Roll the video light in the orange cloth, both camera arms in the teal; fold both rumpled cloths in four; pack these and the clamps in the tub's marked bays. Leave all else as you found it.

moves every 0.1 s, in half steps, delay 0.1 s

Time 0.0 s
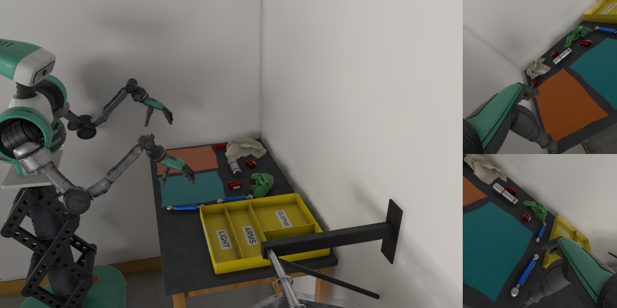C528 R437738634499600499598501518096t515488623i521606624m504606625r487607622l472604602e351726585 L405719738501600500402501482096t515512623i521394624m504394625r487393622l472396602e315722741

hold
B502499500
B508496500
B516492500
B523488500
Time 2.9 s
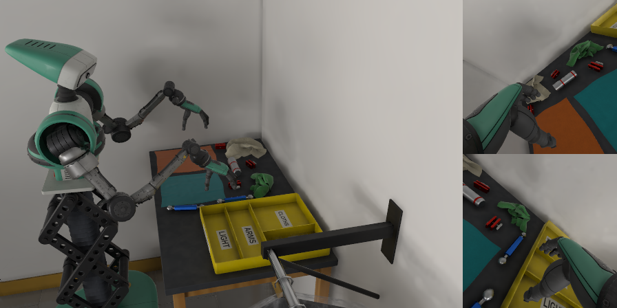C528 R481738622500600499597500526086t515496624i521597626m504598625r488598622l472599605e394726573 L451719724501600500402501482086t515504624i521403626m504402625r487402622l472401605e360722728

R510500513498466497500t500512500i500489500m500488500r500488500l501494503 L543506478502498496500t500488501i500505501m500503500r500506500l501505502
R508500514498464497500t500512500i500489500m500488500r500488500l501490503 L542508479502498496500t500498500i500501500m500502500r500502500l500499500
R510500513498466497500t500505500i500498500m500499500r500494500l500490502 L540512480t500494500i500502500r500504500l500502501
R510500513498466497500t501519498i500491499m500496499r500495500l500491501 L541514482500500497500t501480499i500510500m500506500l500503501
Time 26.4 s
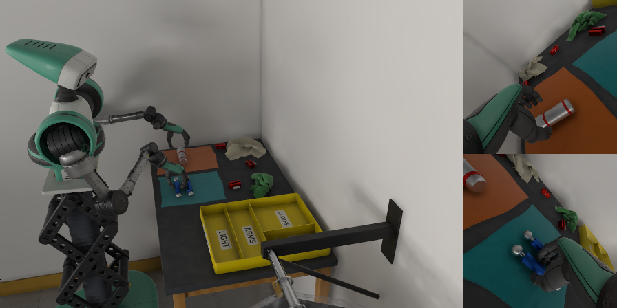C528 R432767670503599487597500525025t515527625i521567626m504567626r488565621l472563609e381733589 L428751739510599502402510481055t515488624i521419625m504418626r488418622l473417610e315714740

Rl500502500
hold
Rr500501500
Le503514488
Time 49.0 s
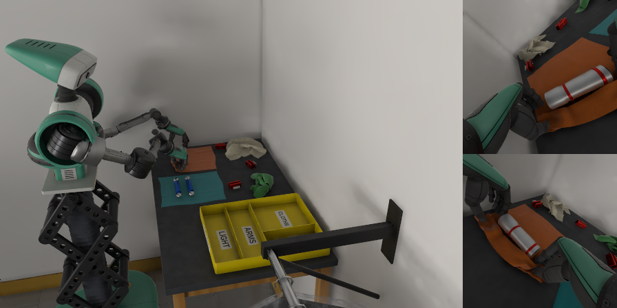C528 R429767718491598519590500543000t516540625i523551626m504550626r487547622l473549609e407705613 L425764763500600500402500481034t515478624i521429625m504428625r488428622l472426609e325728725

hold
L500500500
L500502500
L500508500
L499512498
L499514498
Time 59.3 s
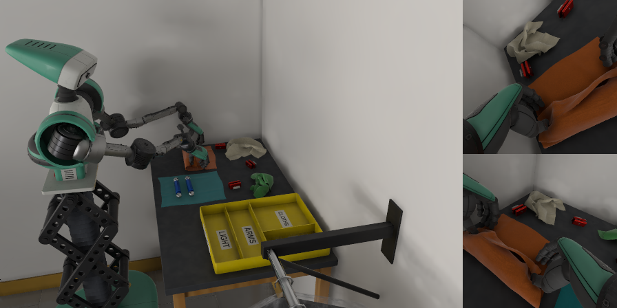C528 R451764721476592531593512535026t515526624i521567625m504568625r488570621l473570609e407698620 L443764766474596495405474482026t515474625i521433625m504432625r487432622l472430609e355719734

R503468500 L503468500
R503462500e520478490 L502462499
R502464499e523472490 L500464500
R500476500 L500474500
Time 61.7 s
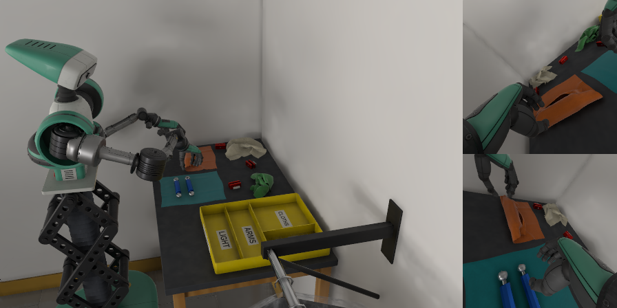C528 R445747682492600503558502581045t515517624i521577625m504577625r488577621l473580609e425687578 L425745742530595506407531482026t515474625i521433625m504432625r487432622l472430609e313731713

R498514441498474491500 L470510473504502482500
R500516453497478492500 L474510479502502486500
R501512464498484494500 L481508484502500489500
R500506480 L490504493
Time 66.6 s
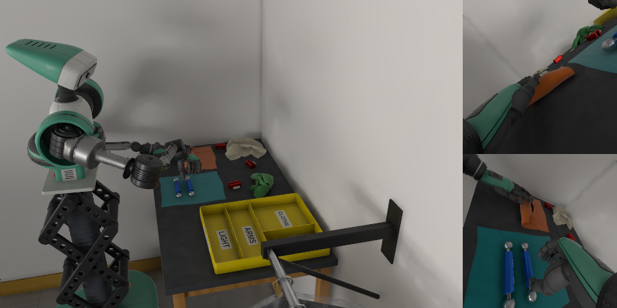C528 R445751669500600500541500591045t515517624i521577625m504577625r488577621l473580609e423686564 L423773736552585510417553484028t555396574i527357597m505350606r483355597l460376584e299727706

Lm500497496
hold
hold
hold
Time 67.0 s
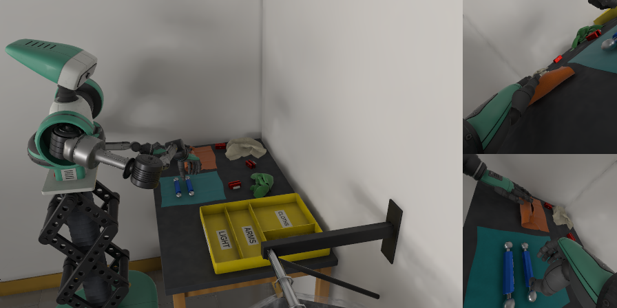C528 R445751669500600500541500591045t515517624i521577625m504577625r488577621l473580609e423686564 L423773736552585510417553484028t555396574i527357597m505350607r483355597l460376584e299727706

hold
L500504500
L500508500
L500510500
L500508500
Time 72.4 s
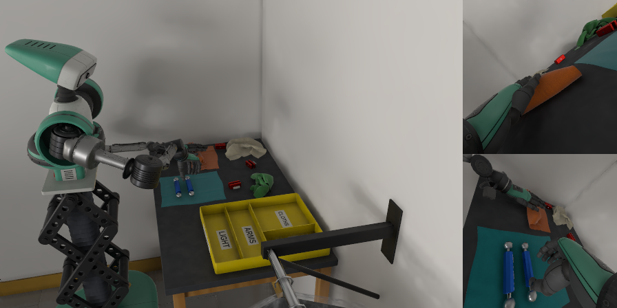C528 R444751669500600500541500591045t515517624i521577625m504577625r488577621l473580609e423686564 L442775740553584510417554484030t556397575i527356597m504346602r483355597l460377585e318734709

L518506504
L518506504
L516506505
L516504505t501502502
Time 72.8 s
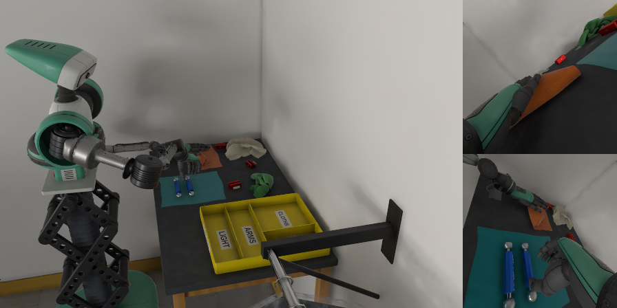C528 R444751669500600500541500591045t515517624i521577625m504577625r488577621l473580609e423686564 L446775740553584510417554484030t556397575i527356597m504346602r483355597l460377585e321734710

L518504504
L518504504t500501501
R500500500 L518504504
L517504502t500500501
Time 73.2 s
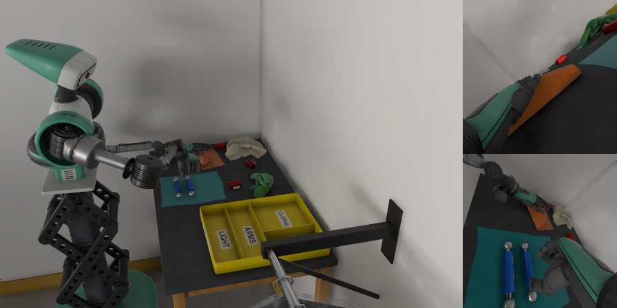C528 R444751669500600500541500591045t515517624i521577625m504577625r488577621l473580609e423686564 L449775741552585510417553484030t556397575i527356597m504346602r483355597l460377585e325735710

L517504502
L518504504
L518504504t500501501
L515504504t500501501
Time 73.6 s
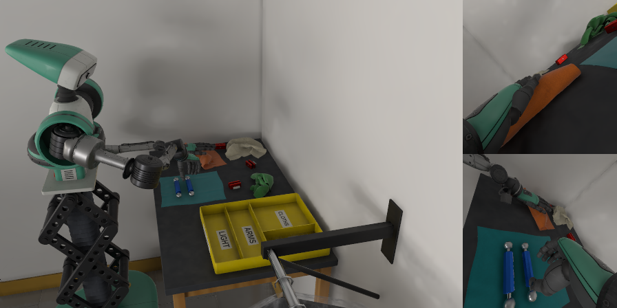C528 R444751669500600500541500591045t515517624i521577625m504577625r488577621l473580609e423686564 L453775742552585510417553484030t556396575i527356597m504346602r483355597l460377585e328735710

L512504503
hold
hold
Lt500501501
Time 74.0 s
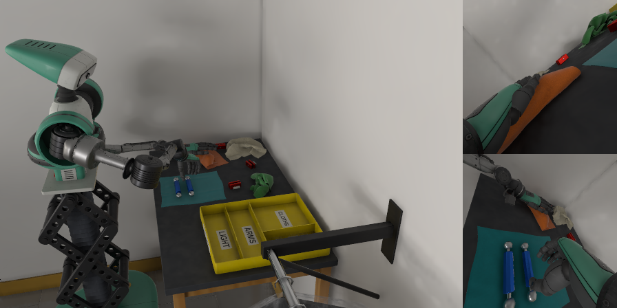C528 R444751669500600500541500591045t515517624i521577625m504577625r488577621l473580609e423686564 L455775742552585510417553484030t555396574i527356597m504346602r483355597l460377585e331735711

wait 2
L500488500t501501500
L500472500t499500501
L497454500498498501500t498499500
L494444499498496501500
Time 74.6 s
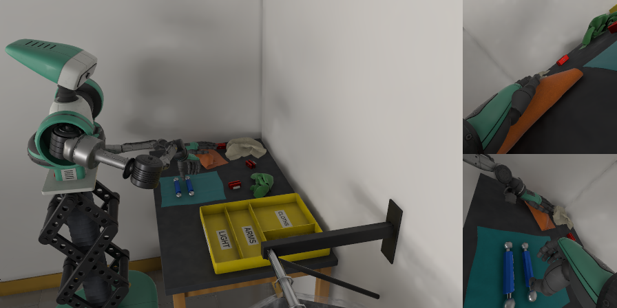C528 R445751669500600500541500591045t515517624i521577625m504577625r488577621l473580609e423686564 L455773742552585510417553484030t555397575i527356597m504346602r483355597l460377585e331735710

L486440498500492503500t501499500e495504476
L479442498499488506500e487502482
L468444501499486508500e477500492
L463446498499486508500e473498498
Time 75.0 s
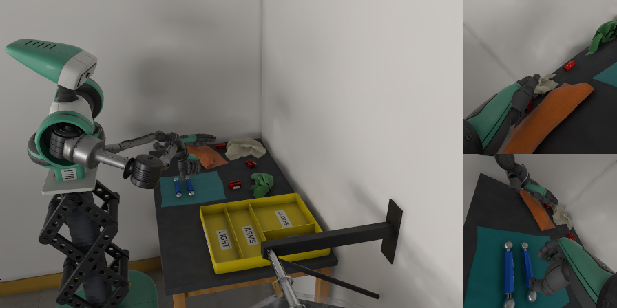C528 R445751669500600500542500591045t515517624i521577625m504577625r488577621l473580609e423686564 L453761742550586512416551480030t555396575i527356597m504346602r483355597l460377585e329736706

L462446496498484507500e476498495
L464446495498484507500e479498496
L464448492498484507500e483498498
L467450492498484507500e485496506
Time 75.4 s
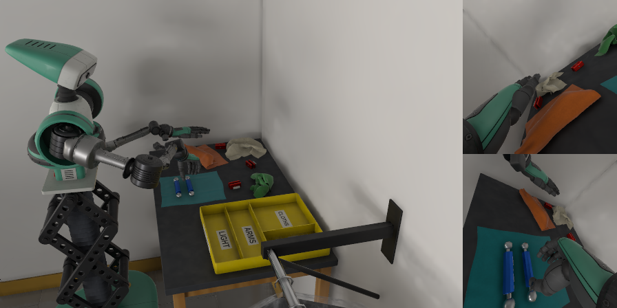C528 R444751669500600500541500591045t515517624i521577625m504577625r488577621l473580609e423686564 L445750742544589515417546470030t555396575i527356597m504346602r483355597l460377585e324736705

L472460493498486507500e491498504
L479472496499490506500e497500500
L490486497
hold
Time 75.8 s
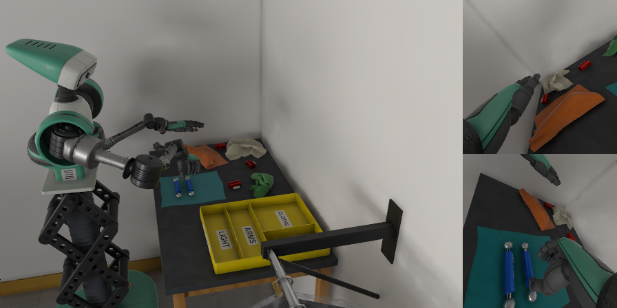C528 R444751669500600500541500591045t515517624i521577625m504577625r488577621l473580609e423686564 L439742741538591518418542461030t555396575i527356597m504346602r483355597l460377585e322735705

hold
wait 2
Lt503502501i500502502m500501501
Lt519519511i498510510m500507507r500502503
Lt522548530i496522520m500517515r501511511l502503504
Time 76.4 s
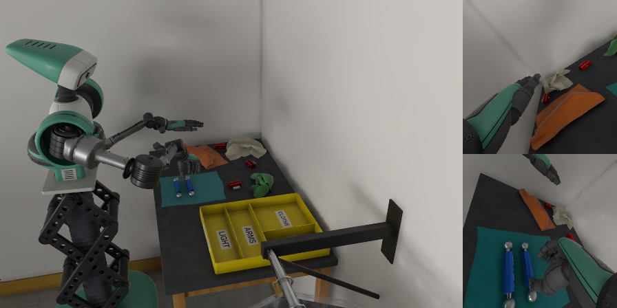C528 R445751669500600500541500591045t515517624i521577625m504577625r488577621l473580609e423686564 L438742740538591518418542461030t557397575i526358599m504347602r483355597l460377585e322735705

Lt500575543i495531522m500533519r503519516l505507509
Lt456589539i497522514m500534515r504527518l509513513
Lt442569520i498516508m500525508r503521511l509514512
Lt460539504m500514503r502518508
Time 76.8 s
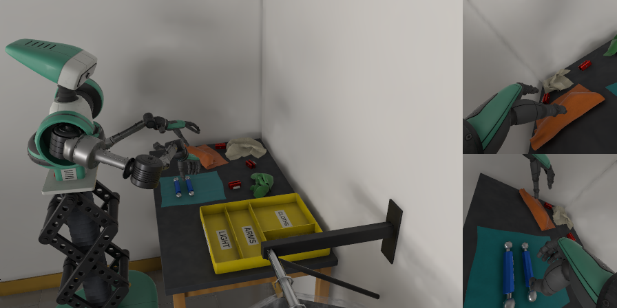C528 R445751669500600500541500591045t515517624i521577625m504577625r488577621l473580609e423686564 L438742740538591518418542461082t549485625i521390623m504384624r486380616l467387596e322735705

Lt484518497l503506504
Lt492508498
L504500499500496500500t493494500i500506501m500507500r500508500l501505503
L516504498500492500500t495489501i500511502m500512500r500512500l501508505e516504495
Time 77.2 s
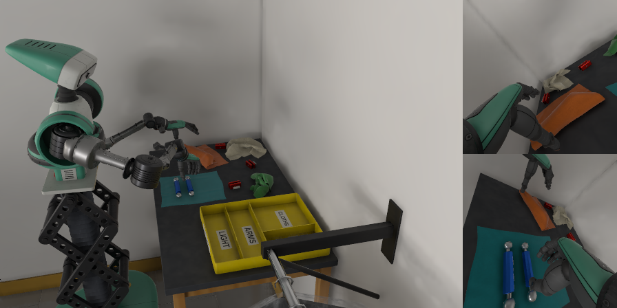C528 R445751669500600500541500591045t515517624i521577625m504577625r488577621l473580609e423686564 L438742741538591519418542461096t518511623i521394624m504393625r487393622l471395602e322735705

L528508497499488498500t498488501i500512501m500512500r500512500l501508504e526504498
L535512496502484499500t499488500i500512500m500512500r500512500l501506503e533504500
L539516496502482499500t500496500i500509500m500505500r500505500l500505502e536504498
L538518497502482499500t500496500i500503500m500505500r500505500l500505502e536502501
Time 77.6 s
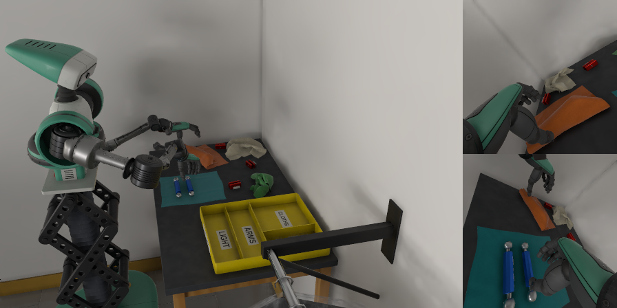C528 R445751669500600500541500591045t515517624i521577625m504577625r488577621l473580609e423686564 L443743740537591521422542454074t515497625i521409626m504407625r488407622l473406607e327736704

L533518498500482497500t500498500i500499500m500501500r500504500e531502502
L529520498503482498500t500492500i500502500m500502500e530502503
L524522499503480498500t500501500i500499500m499500500e527502500
L520524500502480499500t500495500i500503500m500503500e525500494
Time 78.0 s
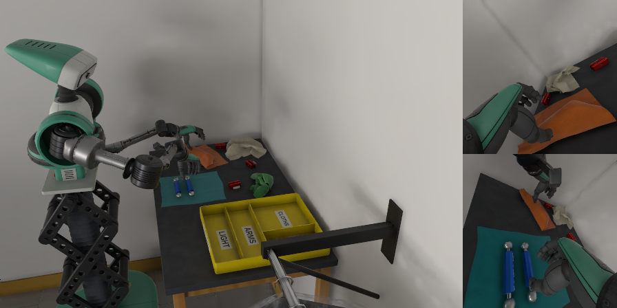C528 R444751669500600500541500591045t515517624i521577625m504577625r488577621l473580609e423686564 L451748740535590528430544444064t515491625i521413626m504411625r488413622l473411609e334737704

L514526499500484497500t500502500i500501500m500502500e520500493
L512526499t500496500m500501500e511498502
L508528501500496500500t500502500m500501500e504498515
L508530504e503496518
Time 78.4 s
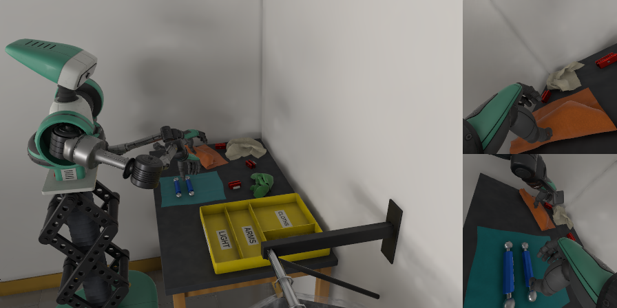C528 R445751669500600500542500591045t515517624i521577625m504577625r488577621l473580609e423686564 L454753740533589531436545438061t515490625i521414626m504413625r488413622l473411609e338737704

L506534505e501498512
L504534505
L501528504
L501522504
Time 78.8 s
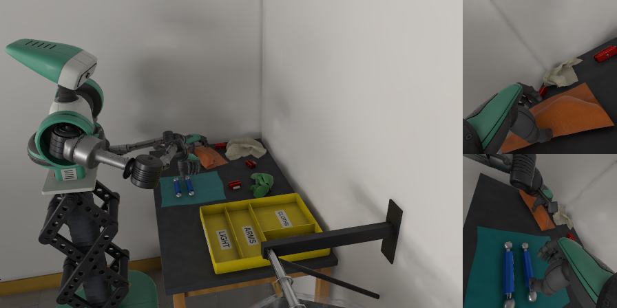C528 R445751669500600500541500591045t515517624i521577625m504577625r488577621l473580609e423686564 L455760741533589531436545438063t515492625i521414626m504414625r488413622l473411609e338736706

L500514503
L500506500
hold
hold
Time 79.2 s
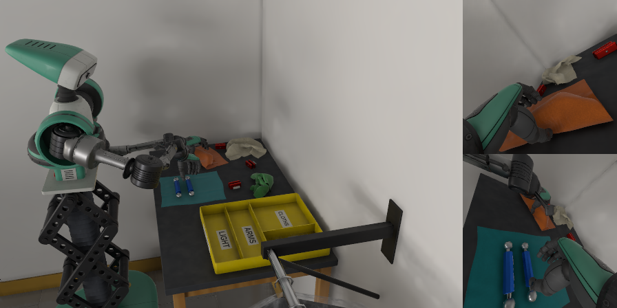C528 R445751669500600500541500591045t515517624i521577625m504577625r488577621l473580609e423686564 L455763741533589531436545438063t515492625i521414626m504414625r488413622l473411609e338736706

L500500500
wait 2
Lt500497500i500504500m500505500r500505500l500503500
hold
Lt500497500m500505500r500505500l500503500
Lt500497500i500504500m500505500r500505500l500504500
Lt500497500i500504500m500505500r500505500
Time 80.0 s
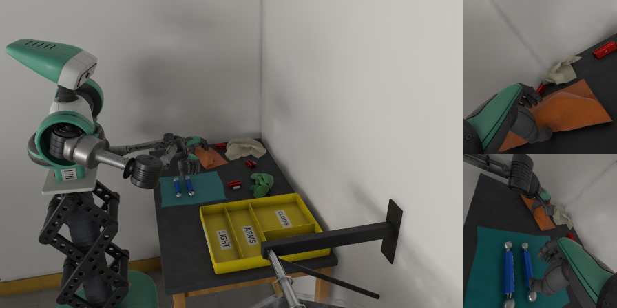C528 R445751669500600500541500591045t515517624i521577625m504577625r488577621l473580609e423686564 L455763741533589531436545438056t515490625i521417626m504419626r488418622l473414609e338736706

Lt500496500i500505500m500505500r500505500l500503500
Li500505500m500505500r500505500l500503500
Lt500496500i500506500m500505500r500505500l500503500
Lt500496500i500506500m500505500r500505500l500503500
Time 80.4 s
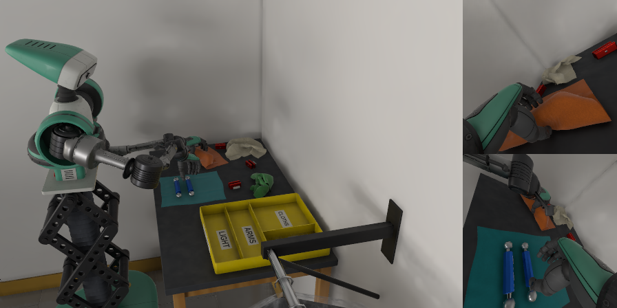C528 R445751669500600500541500591045t515517624i521577625m504577625r488577621l473580609e423686564 L455763741533589531436545438049t515487625i521422626m504424626r488424622l473419610e338736706

Lt500495500i500506500m500506500r500505500l500503500
Lt500495500i500507500m500506500r500505500l500503500
Lt500494499i500507499m500507499r500505500l500503500
Lt500498499i500508499m500507499r500505500l500503500
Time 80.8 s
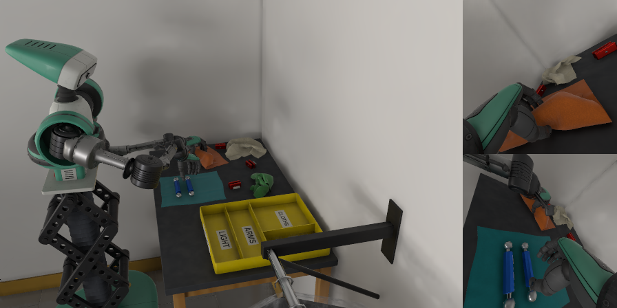C528 R444751669500600500541500591045t515517624i521577625m504577625r488577621l473580609e423686564 L455762741533589531436545438043t515486625i521428626m504429626r488430622l473423610e338736706

Lt500497499i500504499m500503499r500506500l500504500
Lt500490499i500506498m500503498r500506500l500508500
L499504498500500500500t500497500i500505499m500504499r500503499l500501500
Li500501500m500506500l500504500
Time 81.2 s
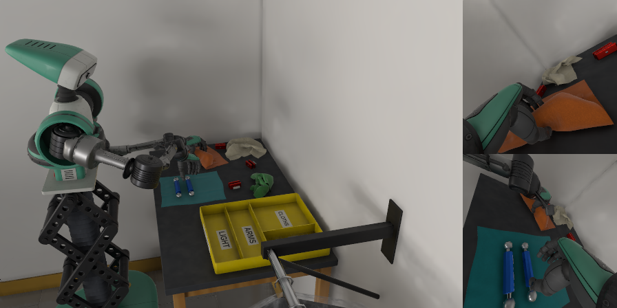C528 R444751669500600500541500591045t515517624i521577625m504577625r488577621l473580609e423686564 L455762741533589531436545438042t515489624i521431626m504432626r487433623l473429610e338736706

Ll500505500
Lm500504499
Lt500490499i500505499l500505500
Lt501485499i500507499m500505498
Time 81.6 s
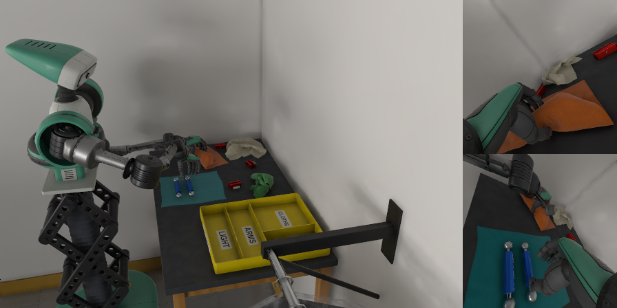C528 R444751669500600500541500591045t515517624i521577625m504577625r488577621l473580609e423686564 L455762741533589531436546438042t515489624i521431626m504433627r487434622l472434610e338736706

Lt501480498i500509498m500506498
hold
Li500510497m500507497l500501500
Lt501481497
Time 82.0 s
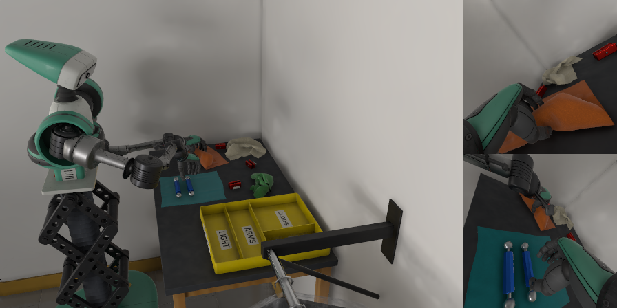C528 R444751669500600500541500591045t515517624i521577625m504577625r488577621l473580609e423686564 L455762741533589531436546438041t515488625i521432626m504432626r487434622l472437610e338736706

Lm500508498
Li500510498
L501506502498500501500
L502506503495502506500
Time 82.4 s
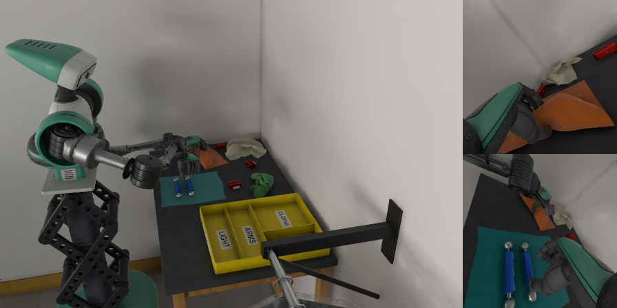C528 R444751669500600500541500591045t515517624i521577625m504577625r488577621l473580609e423686564 L455762741533589531436546438040t515487624i521432625m504433626r487434622l472438610e338736706

L504506505490506510500t501481497l500501500
L508506507485508516500
L509506508483510520500
L510506507481512522500t500484498i500509498m501507498
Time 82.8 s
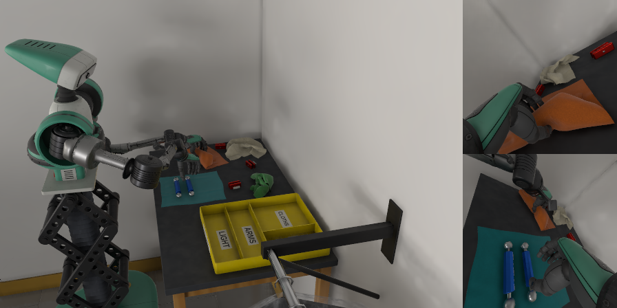C528 R444751669500600500541500591045t515517624i521577625m504577625r488577621l473580609e423686564 L455762742528592525431538438039t516486624i521432626m504433626r487435622l472439610e340735709

L508506507481512524500t499489499i500507498m501505498
L508508507481512524500
L509508506481512524500i500507499
L509510506481512524500t499488499m500505499
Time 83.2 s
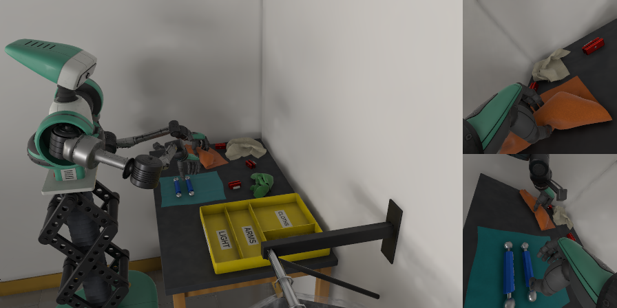C528 R444751669500600500541500591045t515517624i521577625m504577625r488577621l473580609e423686564 L457761743515598512422519440038t516487624i521432625m504434626r487436621l472439610e347733715

L509510506482512526500t499487499i500508499
L508510504482512526500t499485498
L508510504482514526500t499484498i500509498m500506498r500501500
L507510502483514528500t499483498i500510498
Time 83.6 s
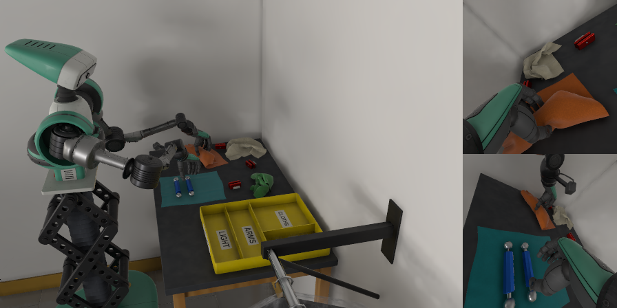C528 R444751669500600500541500591045t515517624i521577625m504577625r488577621l473580609e423686564 L458762743499600500416499445039t516487624i521432626m504434626r487436621l472439610e356728719

L507512502485512526500t500482498m500507498
L507510502485512526500t500481497i499511497r500501500
L507510502485512526500
L508512501486512528500i500511497r500501500l500501500
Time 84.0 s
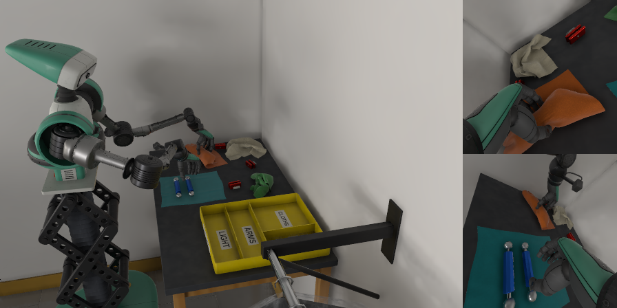C528 R444751669500600500541500591045t515517624i521577625m504577625r488577621l473580609e423686564 L459762744481598490414479454038t516486624i521432626m504434626r487437621l472439610e366723722

L508512501488512527500t500485498i500509498
L507510500488514527500m501505498
L507510500488512527500t499484498r500501500
L507510500489512526500t499482498i500509498m500505498
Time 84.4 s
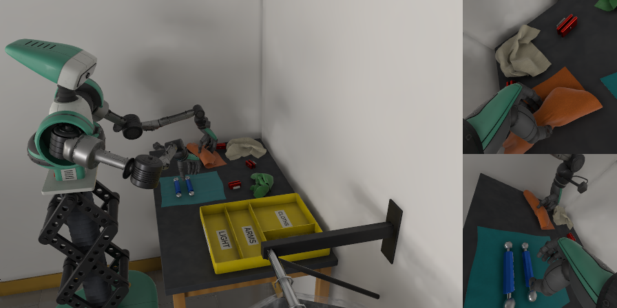C528 R444751669500600500541500591045t515517624i521577625m504577625r488577621l473580609e423686564 L461763744462591484417459463037t516487624i521433626m504436626r487438621l472440610e377714723

L506510501491510522500t500481498i500509498
L504510499493508518500t500480497r500501500
L502508499495506514500t500479497i500509498m500505499
Lr500501500
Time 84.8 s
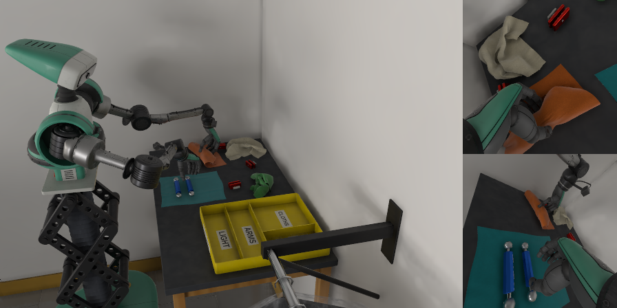C528 R444751669500600500541500591045t515517624i521577625m504577625r488577621l473580609e423686564 L462763745448583481422444472037t516488625i521434625m504437625r487439621l472440610e389702722

L497506500498502504500r500501500
hold
Lr500501500
Lt501479497i500509497l500501500
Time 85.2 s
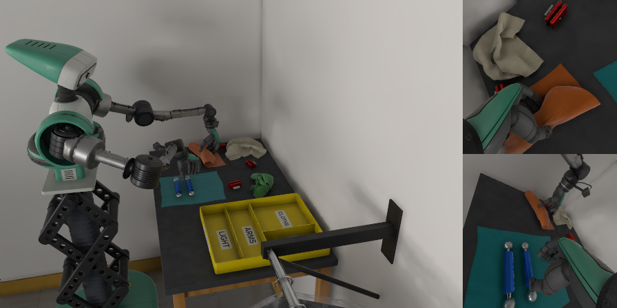C528 R444751669500600500541500591045t515517624i521577625m504577625r488577621l473580609e423686564 L462763745444581481424441474036t515487625i521435626m504437626r487440621l472440610e392698721

hold
L500504500t500485498i500502499m500498499r500494501l500494501
L501502502t500496500i500489501m500486501r500485501l499485501
L503500500t500503500i500481500m500480500r500480501l499478501
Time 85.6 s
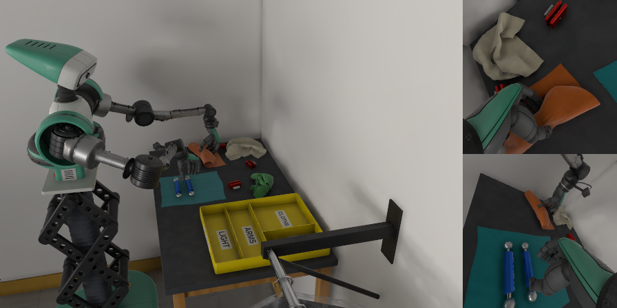C528 R444751669500600500541500591045t515517624i521577625m504577625r488577621l473580609e423686564 L462763745444581481424441474036t515487625i521435625m504437625r487439622l472439610e392697721

L504500502t500506500i500481500m500482500l501483500
L507496502t500506499i500490499r500488499l502488498
L505492504500500497500t500503500i500495500m500495500l501493498
L504488502504500492500t500501500i500496500m501497500
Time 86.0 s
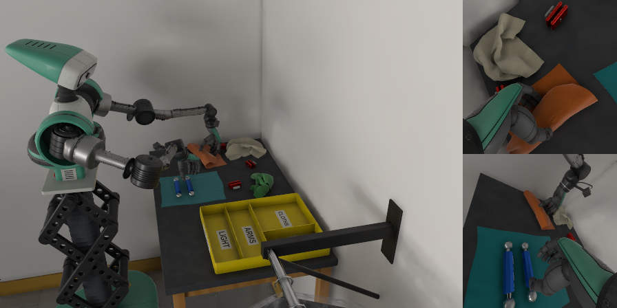C528 R445751669500600500541500591045t515517624i521577625m504577625r488577621l473580609e423686564 L462763745444580481424441474059t515491624i521417625m504417625r487419622l472417610e393695721

L498488501508498484500t500499500i500498500
L493490500509496478500t500499500
L489492498509496476500i500501500
L489494498510496473500m500501500
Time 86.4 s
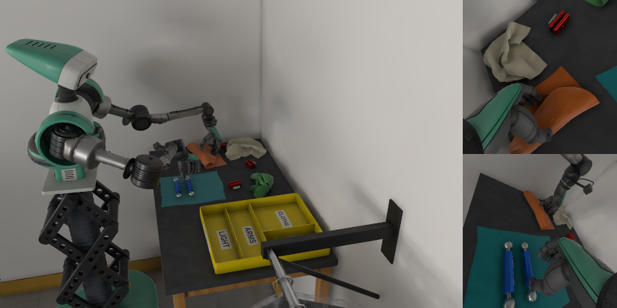C528 R445751669500600500541500591045t515517624i521577625m504577625r488577621l473580609e423686564 L463761745450585483420448472063t515492624i521414625m504414625r487415622l472412609e386706722

L488496497511494472500
L488496497511494472500
L486496495513494470500
L486498495514494469500
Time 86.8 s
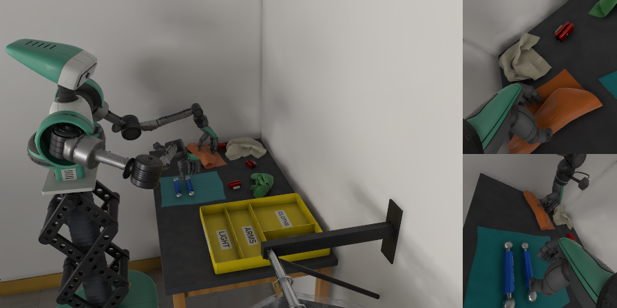C528 R445751669500600500541500591045t515517624i521577625m504577625r488577621l473580609e423686564 L461760745471595489412469465062t515492624i521415625m504415625r487414622l472412609e372718723

L486500495513494468500
L486500495513494468500
L485500494514494469500
L487502492516494471500e436524491
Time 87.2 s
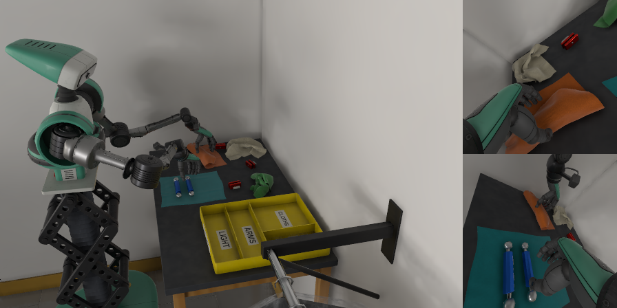C528 R445751669500600500541500591045t515517624i521577625m504577625r488577621l473580609e423686564 L459760744494600497409493459062t515492624i521415625m504415625r487414622l472412609e358726722

L488504494516494471500
L489504496516496471500
L488506494514496472500
L491506494512496473500
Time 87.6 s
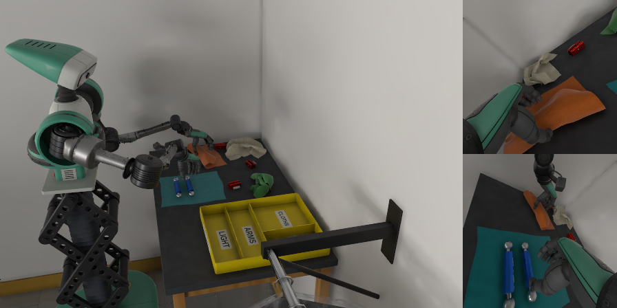C528 R445751669500600500541500591045t515517624i521577625m504577625r488577621l473580609e423686564 L458760743515599508412517457062t515492624i521415625m504415625r487414622l472412609e346731719

L492506493512496476500
L494504495512496479500
L494506495511496482500
L499510498
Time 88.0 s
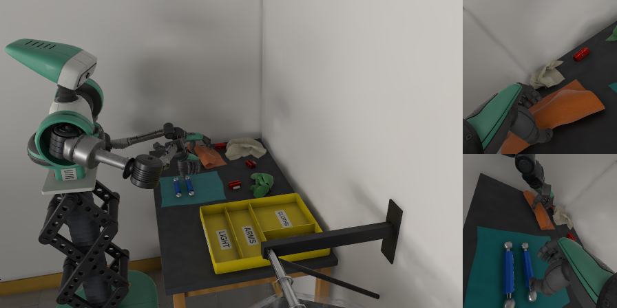C528 R444751669500600500541500591045t515517624i521577625m504577625r488577621l473580609e423686564 L457761742530594516417534456062t515492624i521415625m504415625r487414622l472412609e337734714

L503514500502498496500
L506516505
L505514504
L504510502
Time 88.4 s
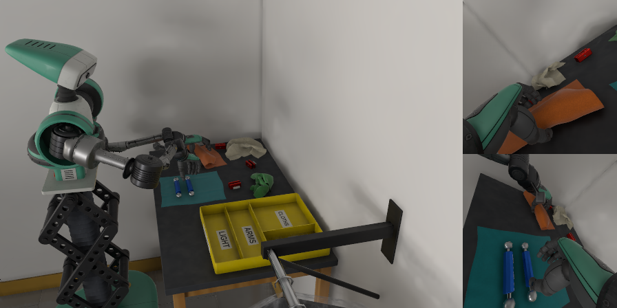C528 R444751669500600500541500591045t515517624i521577625m504577625r488577621l473580609e423686564 L457763742536591520420541456062t515492624i521415625m504415625r487414622l472412609e336735711

hold
hold
hold
Lt501497500i500503500m500503500r500503500l500503500
Lt500495500i500505500m500505500r500505500l500505500
